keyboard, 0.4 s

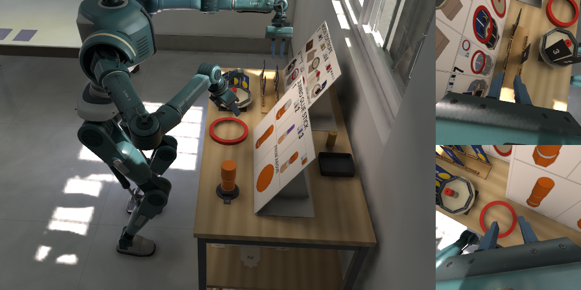R 67 927 1221, 39 88 27, 58 -1 -82, 43. L 269 946 1626, -3 87 -50, -100 -1 4, 24. Base. Camera 1087, 1 67 74, 100 -2 0

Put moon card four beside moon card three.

L> f55 w1
